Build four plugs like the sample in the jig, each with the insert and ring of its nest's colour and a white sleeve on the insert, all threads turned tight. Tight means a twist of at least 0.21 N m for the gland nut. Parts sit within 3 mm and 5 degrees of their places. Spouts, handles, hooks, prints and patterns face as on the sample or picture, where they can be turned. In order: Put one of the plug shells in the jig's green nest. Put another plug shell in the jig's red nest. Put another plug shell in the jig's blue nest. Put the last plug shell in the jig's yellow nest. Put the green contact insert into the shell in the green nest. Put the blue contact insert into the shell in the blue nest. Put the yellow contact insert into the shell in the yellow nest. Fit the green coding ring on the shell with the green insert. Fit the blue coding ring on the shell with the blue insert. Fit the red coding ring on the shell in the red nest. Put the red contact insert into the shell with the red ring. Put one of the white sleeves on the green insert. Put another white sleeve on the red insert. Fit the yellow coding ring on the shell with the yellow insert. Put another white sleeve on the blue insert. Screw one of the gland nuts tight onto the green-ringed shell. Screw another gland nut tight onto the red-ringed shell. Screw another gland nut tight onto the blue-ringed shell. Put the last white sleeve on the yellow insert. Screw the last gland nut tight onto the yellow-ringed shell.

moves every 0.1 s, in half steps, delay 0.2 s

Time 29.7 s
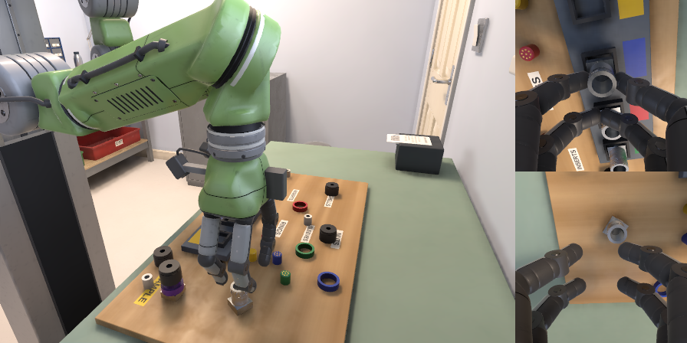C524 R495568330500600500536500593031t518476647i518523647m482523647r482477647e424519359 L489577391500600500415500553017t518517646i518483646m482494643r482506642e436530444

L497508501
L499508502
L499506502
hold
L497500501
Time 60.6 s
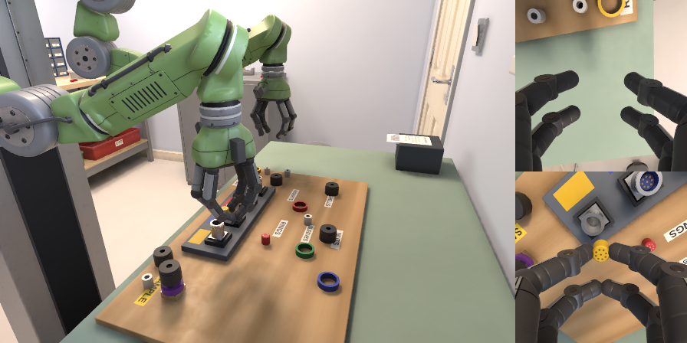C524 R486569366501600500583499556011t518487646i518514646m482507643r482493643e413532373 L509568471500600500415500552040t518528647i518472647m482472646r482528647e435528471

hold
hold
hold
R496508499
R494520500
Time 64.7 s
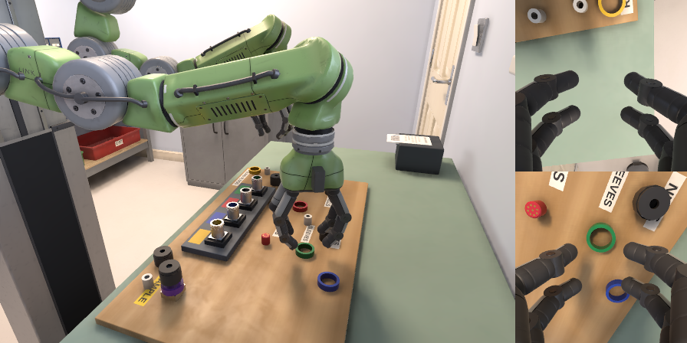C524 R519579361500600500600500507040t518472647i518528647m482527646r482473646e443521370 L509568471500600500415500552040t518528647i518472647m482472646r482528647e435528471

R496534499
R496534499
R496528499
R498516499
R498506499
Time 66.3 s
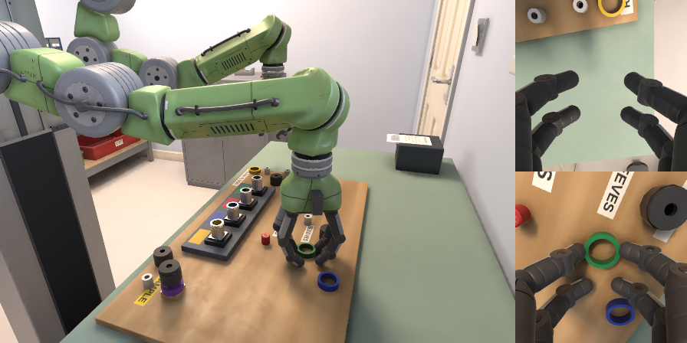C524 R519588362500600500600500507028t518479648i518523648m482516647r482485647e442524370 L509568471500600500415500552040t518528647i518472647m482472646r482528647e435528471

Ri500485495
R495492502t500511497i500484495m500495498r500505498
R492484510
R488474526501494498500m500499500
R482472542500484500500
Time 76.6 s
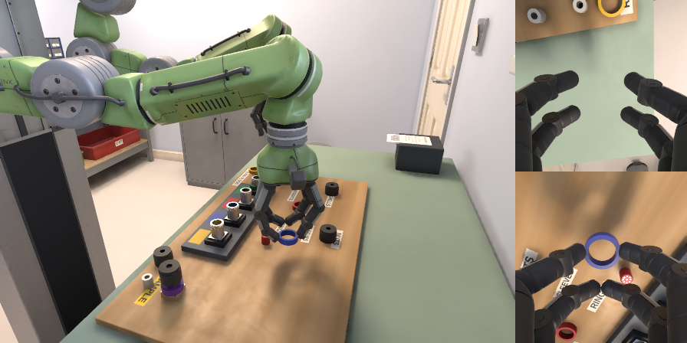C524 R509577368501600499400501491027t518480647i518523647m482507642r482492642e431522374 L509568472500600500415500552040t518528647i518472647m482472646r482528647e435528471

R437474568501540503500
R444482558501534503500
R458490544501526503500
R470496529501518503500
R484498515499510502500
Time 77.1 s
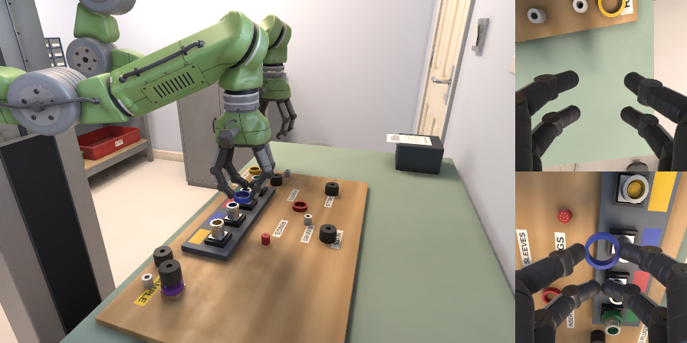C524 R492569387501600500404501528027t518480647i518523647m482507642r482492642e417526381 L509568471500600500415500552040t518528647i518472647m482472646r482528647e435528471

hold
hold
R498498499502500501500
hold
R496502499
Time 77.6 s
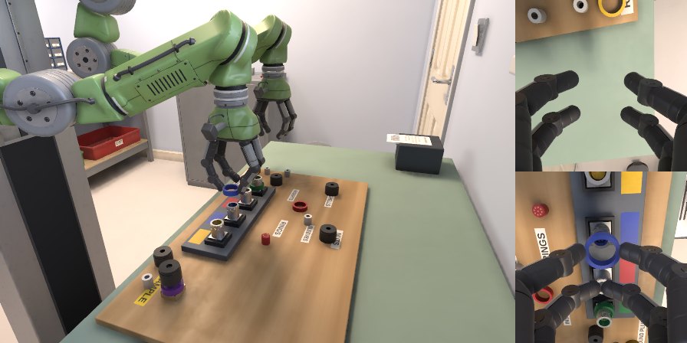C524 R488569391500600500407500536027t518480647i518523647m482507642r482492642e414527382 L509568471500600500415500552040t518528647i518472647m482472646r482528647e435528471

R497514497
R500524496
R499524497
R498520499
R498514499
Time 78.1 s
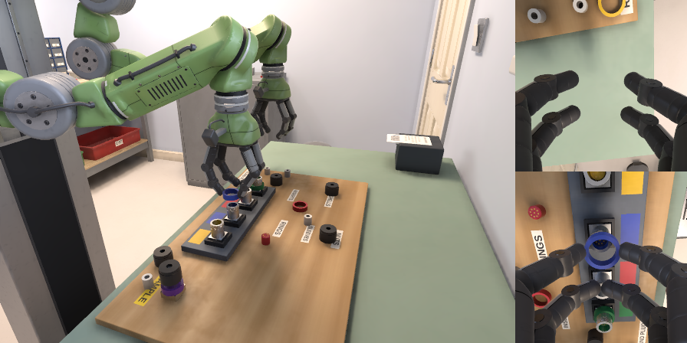C524 R488572391499600500407499536027t518480647i518523647m482507642r482492642e414528382 L509568471500600500415500552040t518528647i518472647m482472646r482528647e435528471

R498510499
R496510499
R496512499
R498514499
R498518499
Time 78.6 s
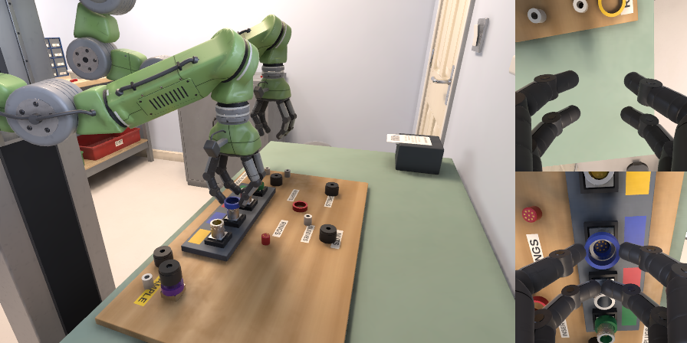C524 R488576391499600500407499537027t518480647i518523647m482507642r482492642e414531382 L509568471500600500415500552040t518528647i518472647m482472646r482528647e435528471

R496520499
R498516499
R498512499
R498506499
R498502499
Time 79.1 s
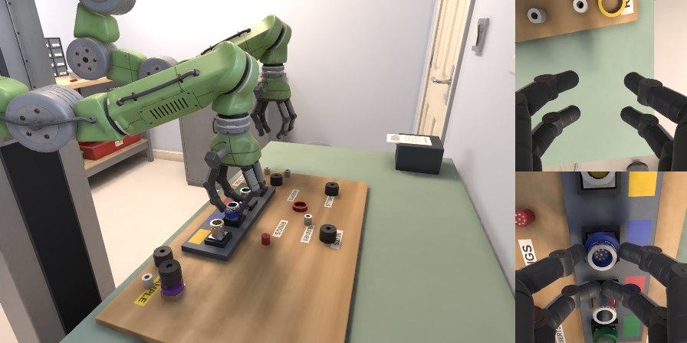C524 R488581391499600500407499536027t518480647i518523647m482507642r482492642e413533382 L509568471500600500415500552040t518528647i518472647m482472646r482528647e435528471

hold
hold
R496498499501498498500t500508497i500488497 L500498489
R496500499500496500500t500503499i500496499 L503500475
Rt500499500i500501500m500501500r500499500 L507502458
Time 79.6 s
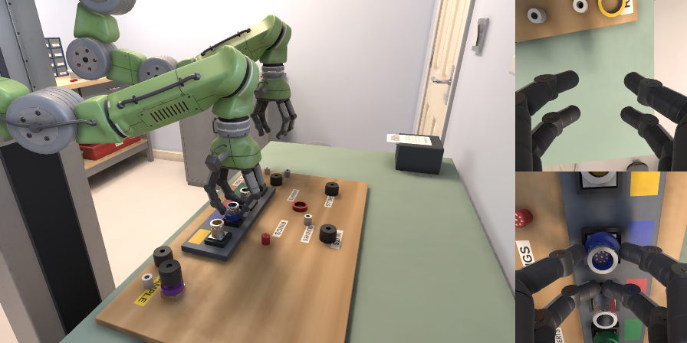C524 R488582391500600500407499536027t518480647i518523647m482507642r482492642e413534382 L509568471500600500415500552040t518528647i518472647m482472646r482528647e435528471

Rt500499500i500501500m500502500r500498500 L511504442
Rt500498500i500502500m500503500r500497500 L516506423
Rt500498500i500502500m500503500r500497500 L517510406
R498498499t500494500i500505500m500509502r500491502 L520514399
R498494499i500505500m500514503r500487503 L520516399
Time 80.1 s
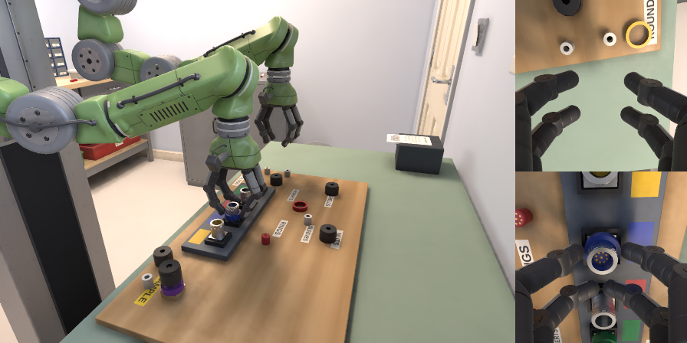C524 R488582391499600500406499535032t518478647i518525647m482509642r482490642e413534382 L513570456500600500415500552040t518528647i518472647m482472646r482528647e438527467

R498486499i500503500m500514504r500487503 L520518399
R496476499501498498500i500499500m500511503r500490502 L520518401
R490462492501490498500 L520518401
R483450481500480500500m500504501r500496501 L519518403e539498452
R472448455500470500500 L515516412e534500455
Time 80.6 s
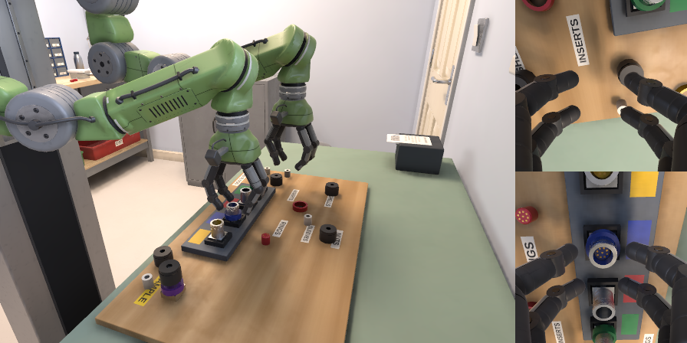C524 R488578390500600500406500533041t518472647i518529647m482525646r482475646e413533382 L519575429499600501415499552040t518528647i518472647m482472646r482528647e447526457

R459456432500460500500 L512512426
R449468417499450502500 L510506444
R446478410499444502500 L507504462
R445488407499444502500e460494477 L502500482
R445494407497444501500e463506478
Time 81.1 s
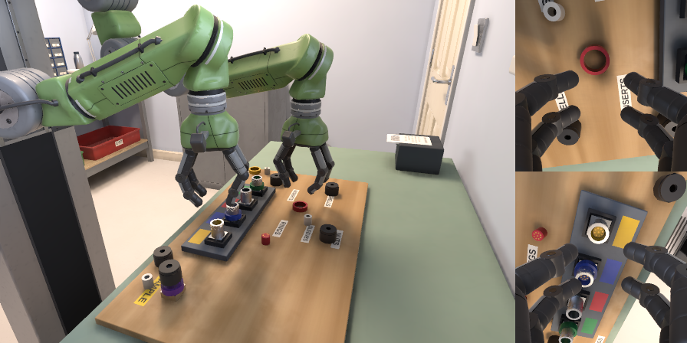C524 R479567375500600501400500498040t518472647i518528647m482528647r482472646e405525378 L523579409500600500415499552040t518528647i518472647m482472646r482528647e455524446

R447498408498444499500e467510479
R447500406499442502500e475510482
R446504403499442502500e481510482 Le503500499
R447504406497444501500
R454506417497448501500
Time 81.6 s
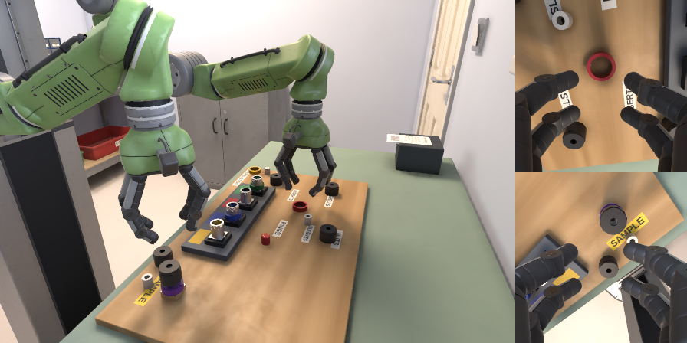C524 R465566350500600501414500448040t518472647i518528647m482528647r482472646e395526372 L523579408500600500415500552040t518528647i518472647m482472646r482528647e456524445

R462506430497456501500
R471506447500466500500
R480502463500476500500
R490500481
hold
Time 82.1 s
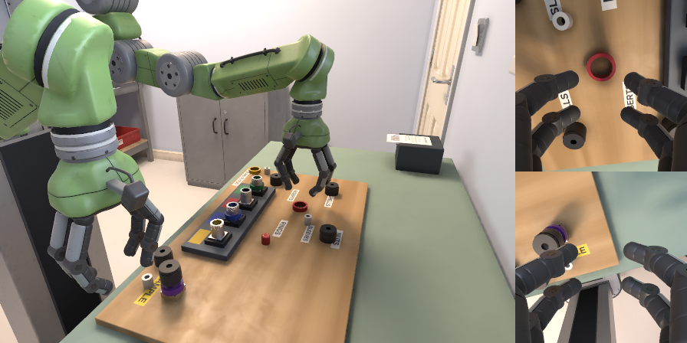C524 R455568330500600501441501419040t518472647i518528647m482528647r482472646e391525369 L523579408500600500415500552040t518528647i518472647m482472646r482528647e456524445

R497500501498500499500
hold
hold
hold
R499498502
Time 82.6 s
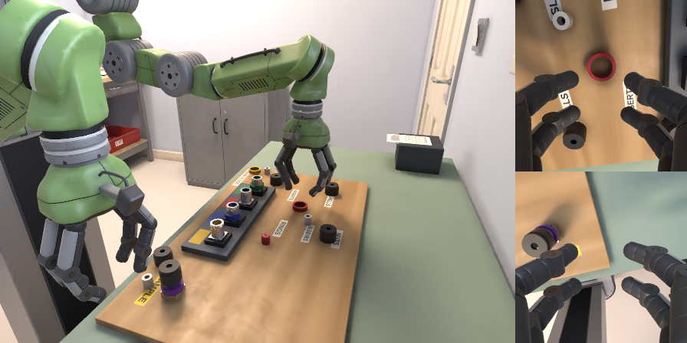C524 R454568329500600500444500417040t518472647i518528647m482528647r482472646e390525368 L523579408500600500415500552040t518528647i518472647m482472646r482528647e456524445

hold
L499500504
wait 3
L498512499
L498526499
L499534502
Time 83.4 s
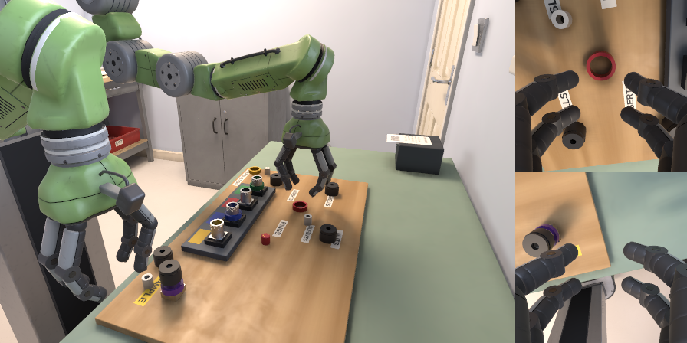C524 R454568329500600500444500417040t518472647i518528647m482528647r482472646e390525368 L524579408500600500415500552040t518528647i518472647m482472646r482528647e456524445

L499534502
L497526501
L497518501
hold
hold
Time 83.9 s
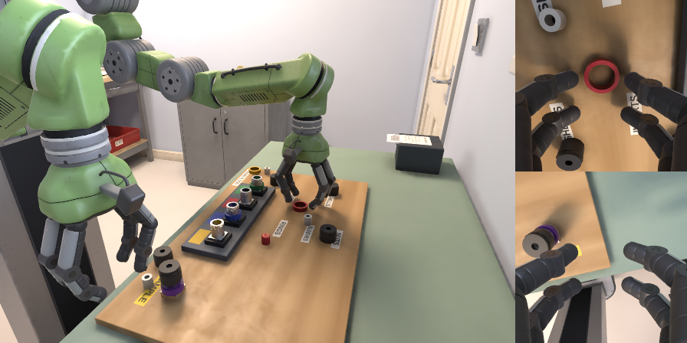C524 R454568329500600500444500417040t518472647i518528647m482528647r482472646e390525368 L524587408500600500415500552040t518528647i518472647m482472646r482528647e456527445

hold
Lt500497500i500503500m500503500r500497500
Lt500492500i500508500m500508500r500491500
Lt500488500i500512500m500512500r500488500
Lt500488500i500512500m500512500r500488500
L497500501t500499499i500503499m500501499r500499499
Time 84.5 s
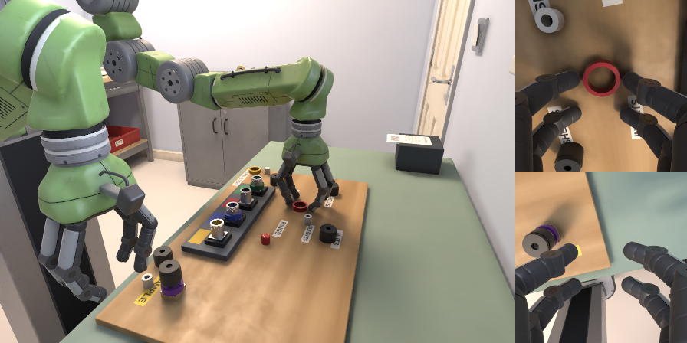C524 R454568329500600500444500417040t518472647i518528647m482528647r482472646e390525368 L524588408500600500415500552034t518525647i518475647m482475646r482525647e456528445

Lt500496498i500508497m500502498r500497498
Lt500493496i500513494m500506496r500494496
Lt500491496i500514494m500508496r500491496
L497498501t500489496i500515495m500509497r500491497
L496490500m500505499
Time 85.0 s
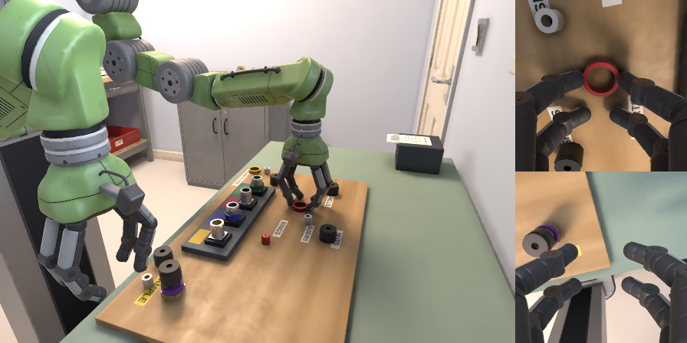C524 R454568329500600500444500417040t518472647i518528647m482528647r482472646e390525368 L524588408500600500415500552028t518521647i518478647m482484645r482515645e456528445

L491482501
L478472501500498500500r500499500
L464464500500496500500
L447456500500492500500
L434450499500490500500
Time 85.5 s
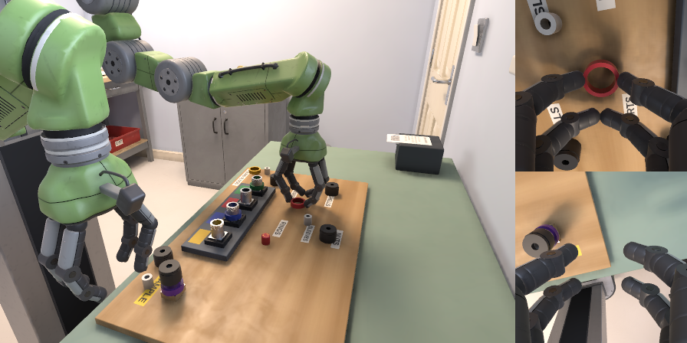C524 R454568329500600500444500417040t518472647i518528647m482528647r482472646e390525368 L522585408500600500414500551027t518521646i518478646m482492642r482507642e454527446

L427450496502488501500
L425454496501486503500
L430462498499486502500
L441470499499488502500
L453482500501492503500
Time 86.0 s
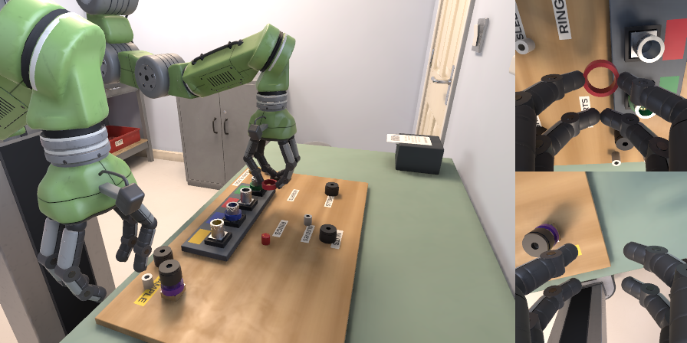C524 R454568329500600500444500417040t518472647i518528647m482528647r482472646e391525368 L505573407501600500410501543027t518521646i518478646m482492642r482507642e441525449

L468492501501494503500
L481498499
hold
hold
hold
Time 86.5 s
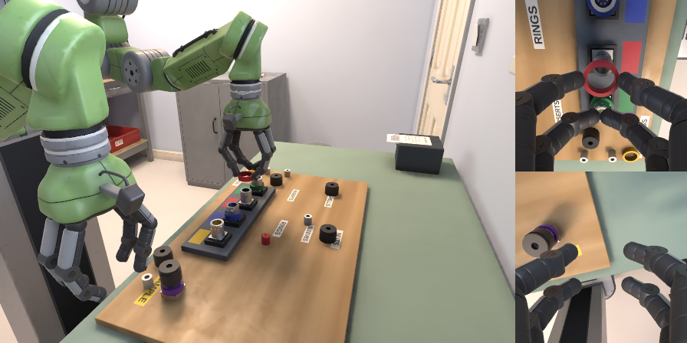C524 R454568329500600500444500417040t518472647i518528647m482528647r482472646e391525368 L494569406500600500407500537027t518521646i518478646m482492642r482507642e434523452

L499512502
L497526501
L497526501
L497520503
L499514502
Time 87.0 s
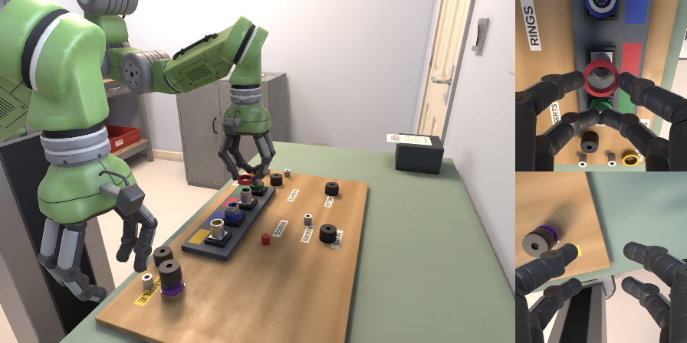C524 R454568329500600500444500417040t518472647i518528647m482528647r482472646e391525368 L494572406500600500407500537027t518521646i518478646m482492642r482507642e434524452

L497512501
L497510501
L499510502
L499514502
L497518501
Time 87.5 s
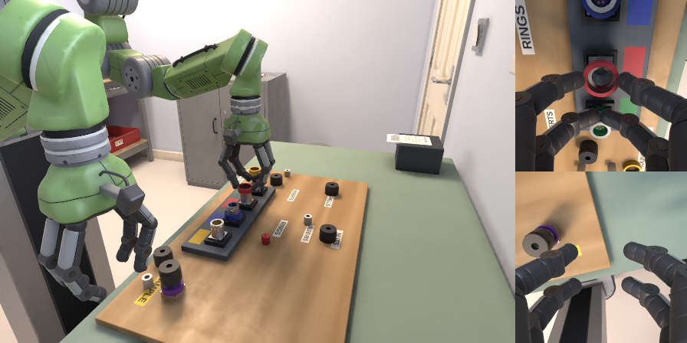C524 R454568329500600500444500417040t518472647i518528647m482528647r482472646e391525368 L494576406500600500407500537027t518521646i518478646m482492642r482507642e433527452

L497520501
L499516502
L499512502
L497508501
hold
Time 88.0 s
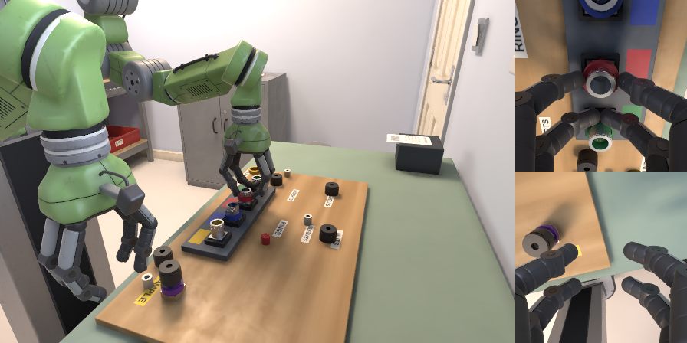C524 R454568329500600500444500417040t518472647i518528647m482528647r482472646e391525368 L494581407500600500407500537027t518521646i518478646m482492642r482507642e433529453

hold
hold
L499498502500502500500t500495499i500508498
L500498500500504500500t500499500i500501500
Lt500501500i500499500m500499500r500501500
Lt500501500i500498500m500498500r500502500
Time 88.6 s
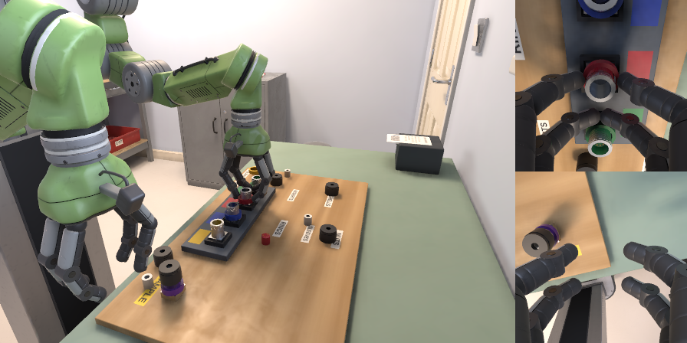C524 R454568329500600500444500417040t518472647i518528647m482528647r482472646e391525368 L494582406500600500407500537027t518521646i518478646m482492642r482507642e433529453

Lt500502499i500498499m500497500r500503500
Lt500503499i500497499m500496500r500504500
Lt500506500i500494500m500487503r500514503
L499496502t500504500i500496500m500485503r500515503
L499488502i500498500m500487503r500514503
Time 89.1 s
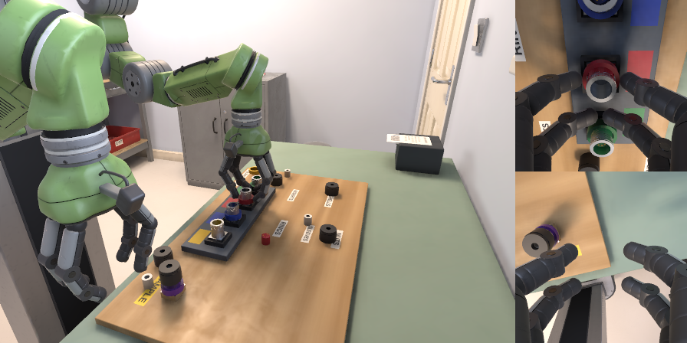C524 R454568329500600500444500417040t518472647i518528647m482528647r482472646e391525368 L494582406500600500408500538034t518525646i518475646m482489642r482510642e433529453

L500478500500502500500m500492502r500509502
L503464492500512500500i500501500m500495501
L508452479500524500500r500503501
L517454453500538500500
L529466427500550500500
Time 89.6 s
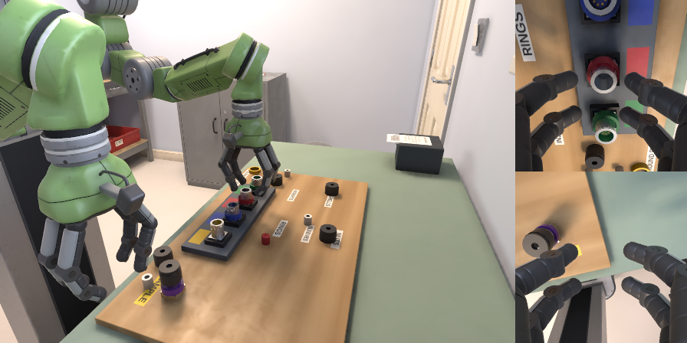C524 R454568329500600500444500417040t518472647i518528647m482528647r482472646e391525368 L495576405500600500410500544040t518528646i518472646m482473646r482527646e434527452

L534488412500560500500
L536508409498566499500i500500501
L530520419498562499500
L522524434498554499500
L515524454499542497500
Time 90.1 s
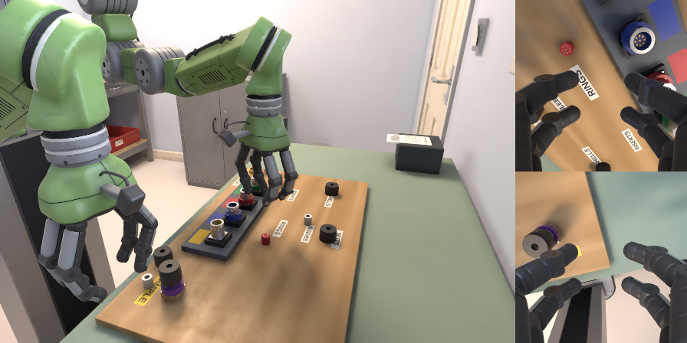C524 R454568328500600500444500417040t518472647i518528647m482528647r482472646e391525368 L503572384499600501443499582040t518528646i518472646m482472646r482528647e446521438

L508520471497528497500
L505512487496514499500
hold
hold
hold
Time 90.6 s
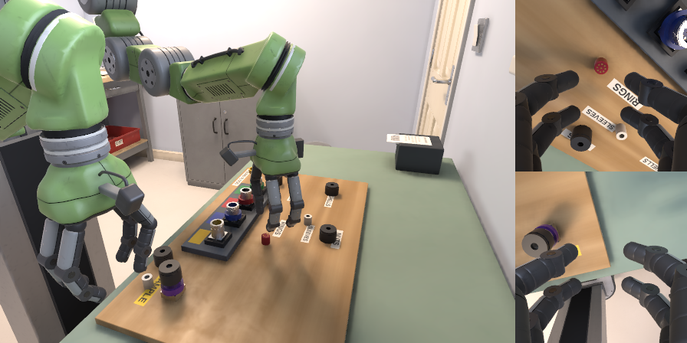C524 R454568328500600500444500417040t518472647i518528647m482528647r482472646e390525368 L506577375500600500468500595040t518528646i518472647m482472646r482528647e452521429

hold
L497512501t500498501i500504500m500502501r500497500
L497528501t500496501i500506500m500504501r500495500
L499536504t500496500r500495500
L499532504t500494500i500505500m500506500r500495500
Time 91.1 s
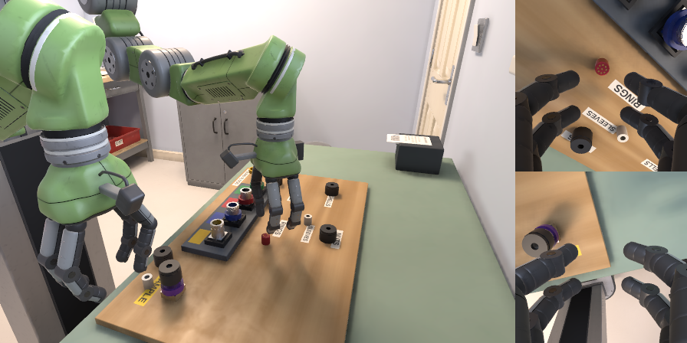C524 R454568328500600500444500417040t518472647i518528647m482528647r482472646e390525368 L506579375500600500468500595037t518527647i518474647m482473647r482527647e451521429

L499526502t500497499i500504499m500504499r500497499
L499518502t500494498i500509497m500509497r500492497
Lt500499500i500502500m500502500r500499500
L497502503t500496499i500505498m500506498r500495499
Lt500501501i500497501m500498501r500502501
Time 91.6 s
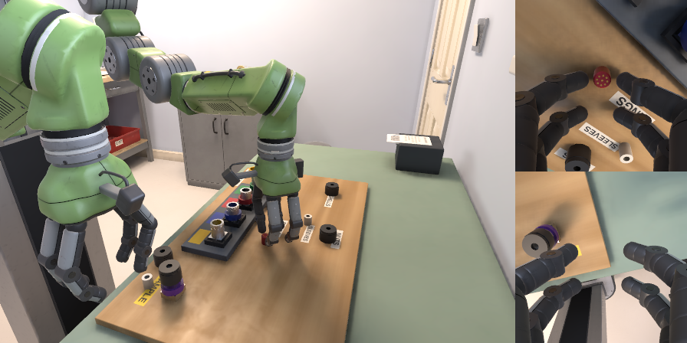C524 R454568328500600500444500417040t518472647i518528647m482528647r482472646e390525368 L506587375500600500468500595021t518520646i518483645m482481646r482519645e451524429

Li500497501r500501501
Lt500500501i500500501m500500501r500500501
Lt500496501i500503501m500503501r500497501
Li500504500r500496500
Lt500495500i500504500m500505500r500495500
Lt500498500i500501500m500501500r500499500
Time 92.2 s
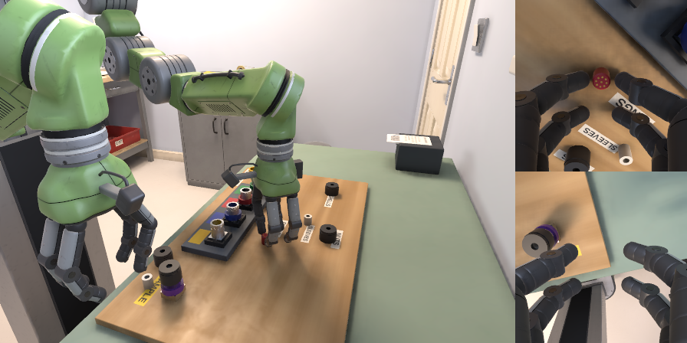C524 R454568328500600500444500417040t518472647i518528647m482528647r482472646e390525368 L506587375500600500468500595020t518518647i518483646m482482646r482518646e451525429

Lt500495498i500506498m500507498r500494498
Lt500492497i500511496m500510496r500490496
Lt500490496i500514495m500513495r500488495
L499496502i500513495m500509496
L499490504i500514495m500506498r500494498
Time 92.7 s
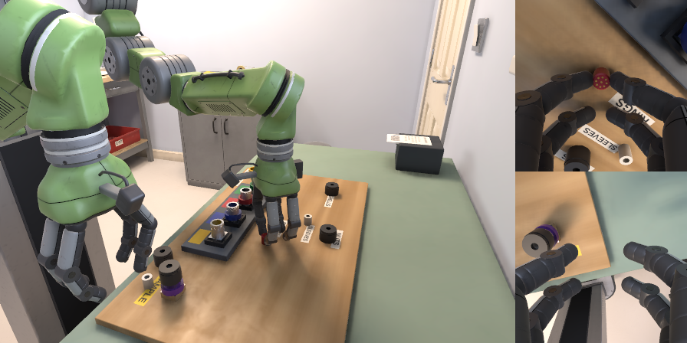C524 R454568328500600500444500417040t518472647i518528647m482528647r482472646e390525368 L506587375500600500468500595012t518514646i518486646m482489645r482511645e451525429

L497482509
L492474523t500491496
L486466538i500513495
L480458554
L478452566
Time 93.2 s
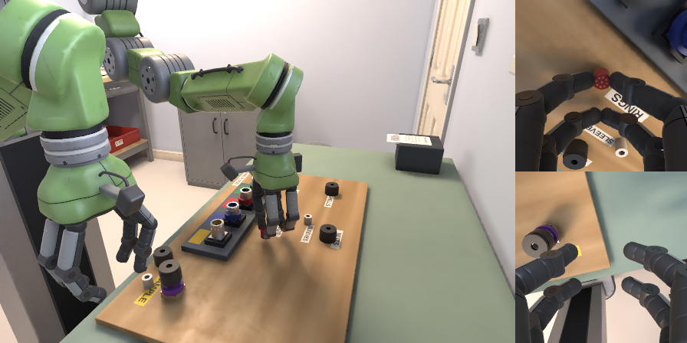C524 R454568328500600500444500417040t518472647i518528647m482528647r482472646e390525368 L506583377500600500468500595011t518513646i518487646m482494644r482506644e450525431

L476452572
L475456574502500501500
L477466568
L480474559
L484484543
